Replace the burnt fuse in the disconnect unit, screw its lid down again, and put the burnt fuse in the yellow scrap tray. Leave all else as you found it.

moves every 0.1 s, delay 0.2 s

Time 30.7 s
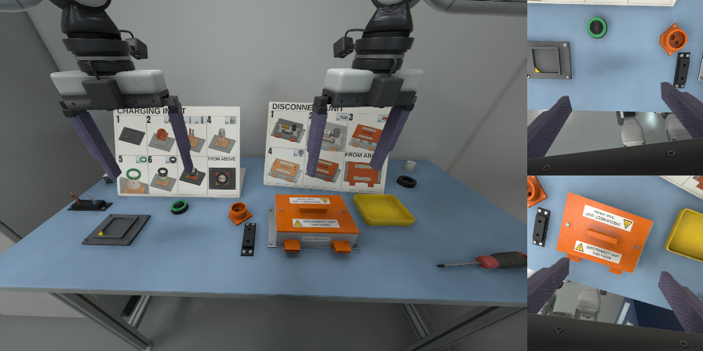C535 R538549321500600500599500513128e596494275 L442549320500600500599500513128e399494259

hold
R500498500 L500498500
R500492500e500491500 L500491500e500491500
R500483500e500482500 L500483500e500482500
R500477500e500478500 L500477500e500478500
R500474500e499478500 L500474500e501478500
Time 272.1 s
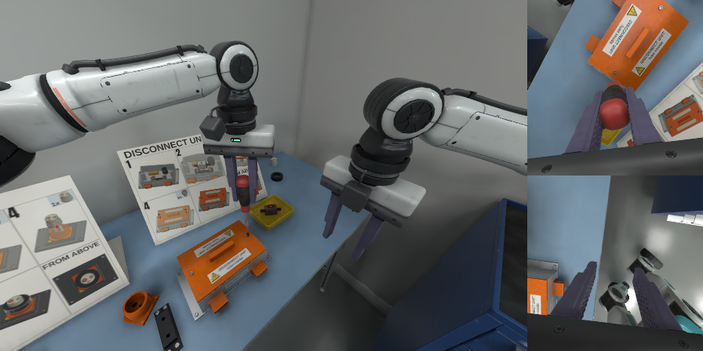C535 R537580300498600500563501422052e609532284 L486571324500600502401500513029e424517283

R495483535494516520500 L502484501500497499500
R494482536493516522500 L510478503501496492500
R494481536492516522500 L520480505501495484500
R494481536490516521500 L526487507501495479500e485507499
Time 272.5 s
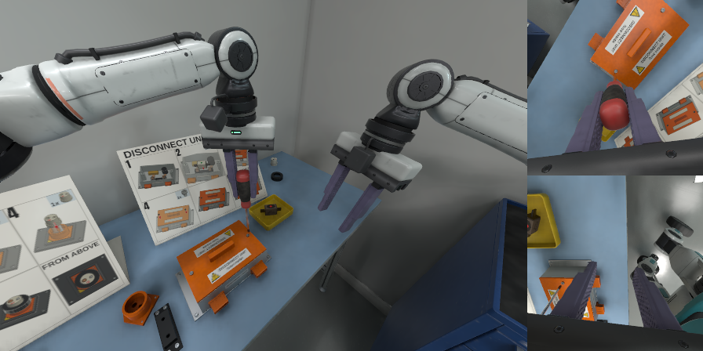C535 R535574314471596495543508410052e613535280 L487567325503600503400502508029e424515283

R494481536489514520500 L529496508501495477500e480514499
R496484530490512517500 L530506508501494477500
R497488523493509512500 L529514509500494476500
R498493512497505506500 L529521508499495476500
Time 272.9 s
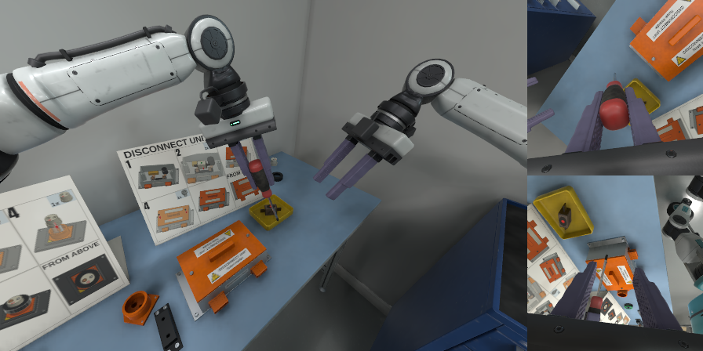C535 R533565330441580491520503402052e614538279 L499563328533594506406533500029e418519282

L527526508499495477500
R500500500500500500500 L522523506500496481500
L516517504500497486500
L509509502500499492500
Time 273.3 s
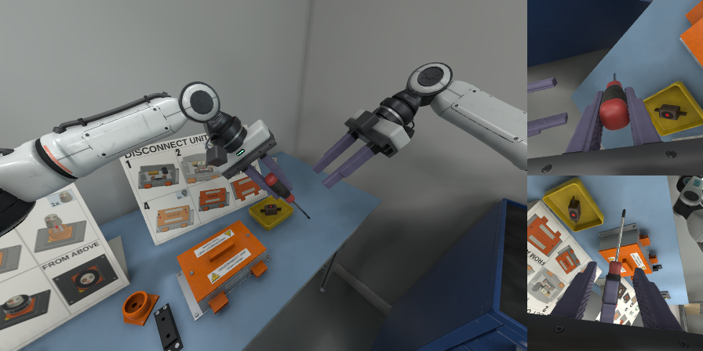C535 R532563334434575491513500401052e613539280 L511573331563577508423563492029e410535283

L503503501
L500501500500500500500
hold
R499502500
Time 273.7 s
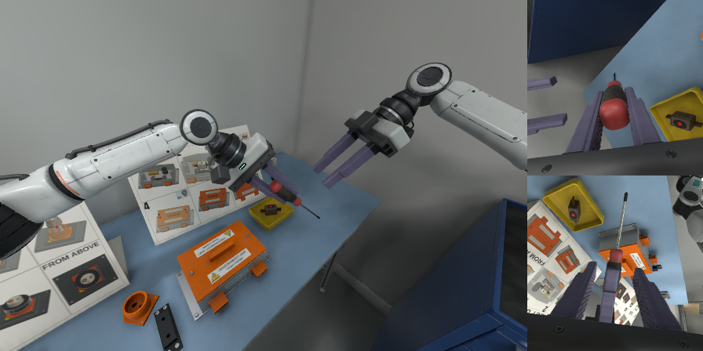C535 R532563334434575491514500401052e613539280 L515576332570571509430571491029e408544282

R492509498
R484517497499501500500
R479523497e499504502
R477526497500501500500e498504502
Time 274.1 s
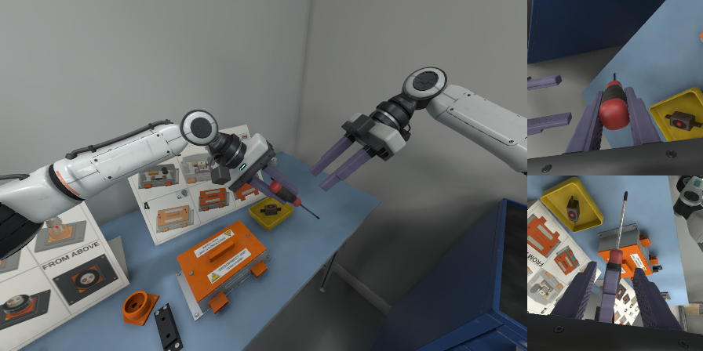C535 R530566334434575491513500401052e613540280 L515576332570571509430571491029e408544282

R478524496500501500500e497508503 Le500497500
R480522496
R485516498500501500500
R491510499
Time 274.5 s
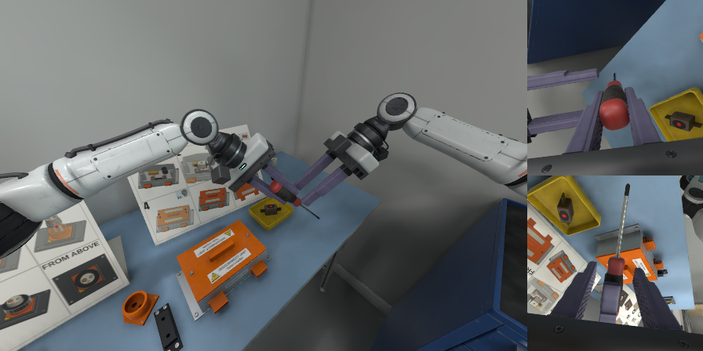C535 R520576332434575491512498401052e611543282 L515576332570571509430571491029e408543282

R496504499
hold
R500500500
hold
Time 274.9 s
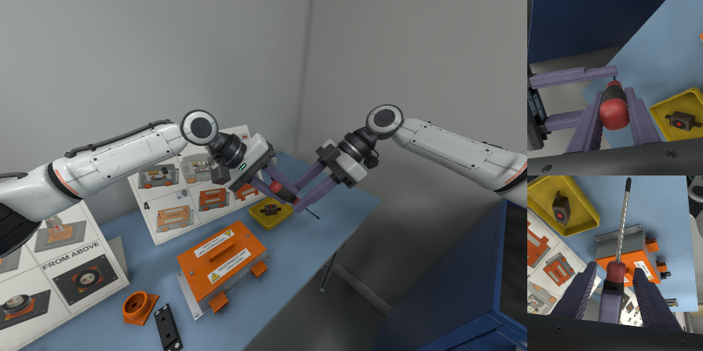C535 R516580331434575491511499401052e610545283 L515576332570571509430571491029e408543282

R500500500500500500460
R500500500500500500460
R500500500500500500460
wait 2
R500500500500500500464
hold
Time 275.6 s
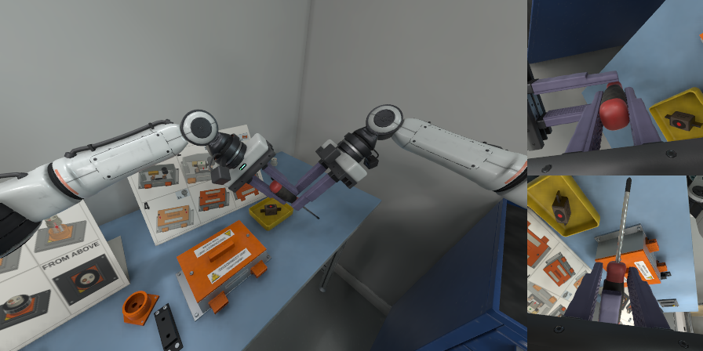C535 R516580332434575491511498401028e610545283 L515576332570571509430571491029e408543282

hold
hold
hold
hold
hold
L500499499500500500527
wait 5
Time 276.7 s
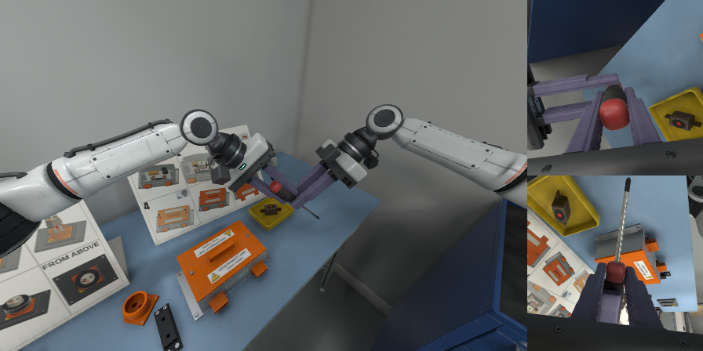C535 R516580331434575491512499401027e610545283 L515576332570571510430571491029e408543282

hold
hold
L494495500
L483484498
L472471496
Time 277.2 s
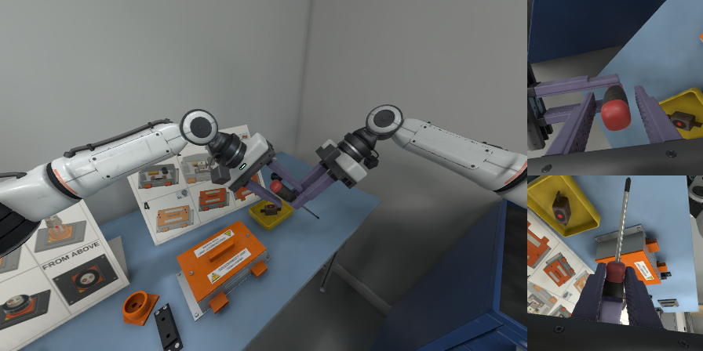C535 R516580332434575492511499401027e610545283 L515576332570571509430571491056e408543282

L464463495
L464464495e478483487
L471471495
L482481497499500500500
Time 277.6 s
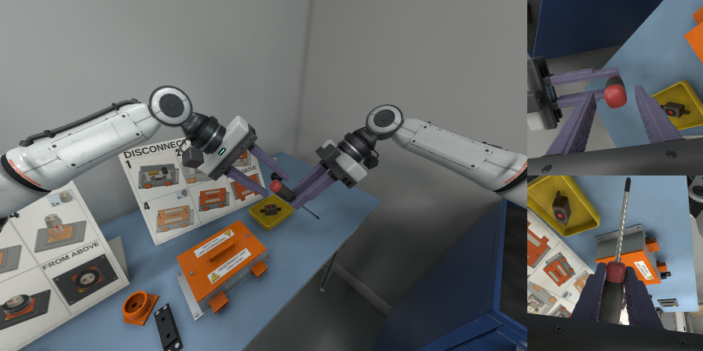C535 R516580332434575491511499401027e610545283 L503565330570571510430571491056e400539279

L492492499
hold
hold
hold
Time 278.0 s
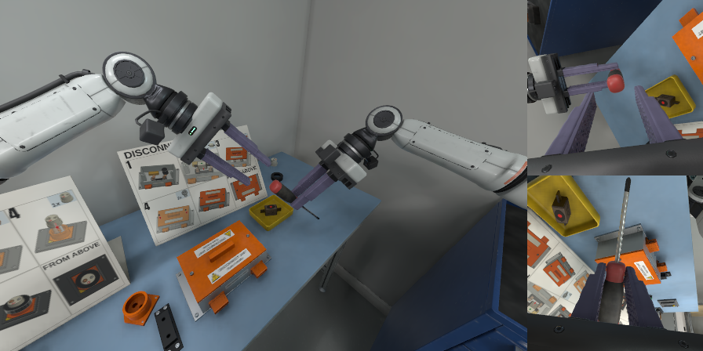C535 R516581332434575491511499401027e610545283 L494556329570571510430571491056e395535275

R505502503509490499500
R511505506518479498500
R515508508524470497500
R518509510528464496500
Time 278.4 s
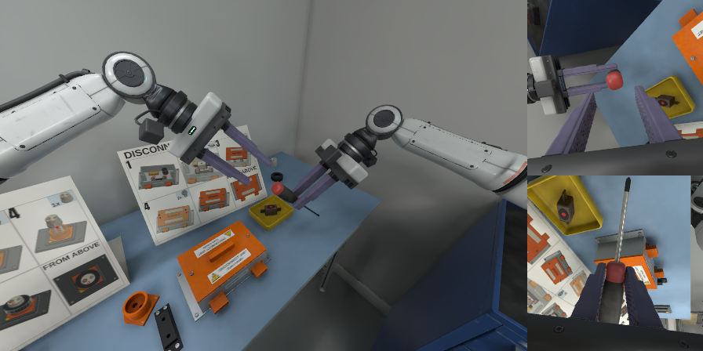C535 R518581332436576492522508403027e610545283 L494556329570571509430571491056e395535276

R519509510529461495500
R520509510528460494500
R520509511527459494500e496496504
R519509511526457494500
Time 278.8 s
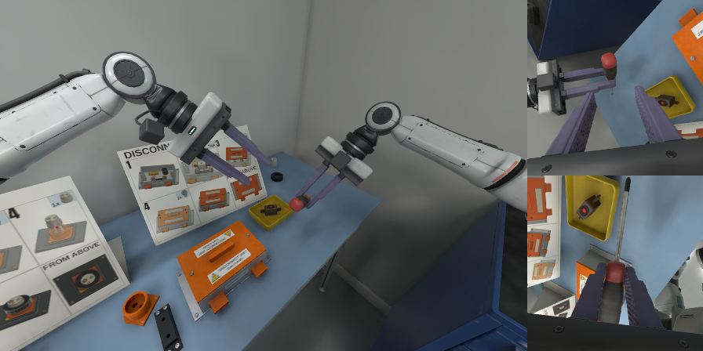C535 R526585337446584493569539440027e608546284 L494556329570571509430571491056e395535276

R519509510524456494500
R519509510522456493500
R520509511520456493500
R520508511519455493500
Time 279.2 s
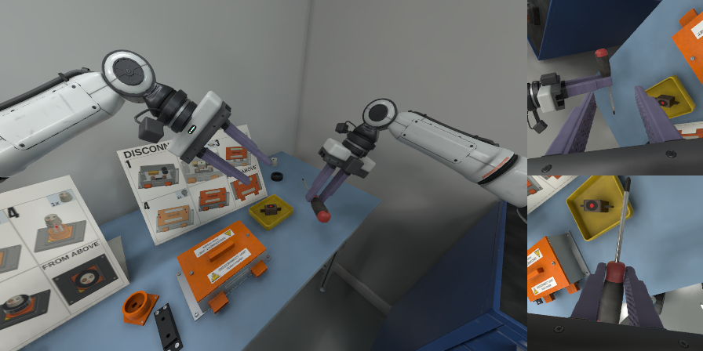C535 R535589341459591494590542511027e607545286 L495555329570571509430571491056e395535276

R520508510517454493500e496497503
R520509510516453492500e496496503
R519509511514452492500e495495504
R519508511512452492500
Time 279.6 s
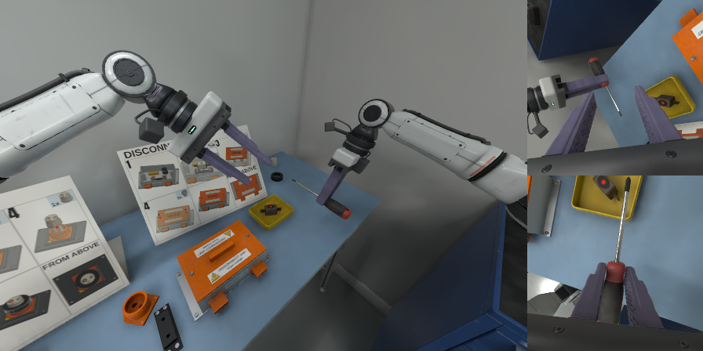C535 R544593346472596496561521576027e604545288 L495556329570571509430571491056e395535276

R520507511510452492500
R520507510509452492500
R520508510507452492500
R519511510505453492500
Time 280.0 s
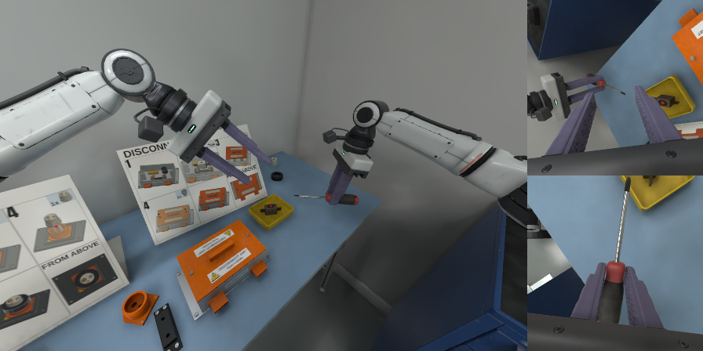C535 R552596351487599498494502600027e602543290 L494555329570571509430571491056e395535276

R515524508503462494500
R510538506502474496500e500511499
R505543503502486498500e501511499
R501539501e501513498
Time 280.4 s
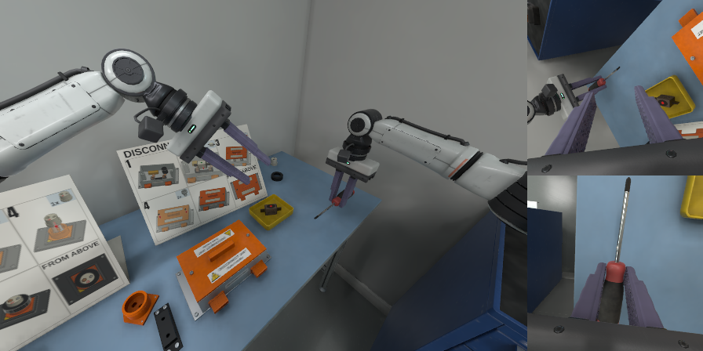C535 R560605354498600499436499577027e600545291 L495555329570571509430571491056e396535276

R501528500
R500516500
R500507500
hold
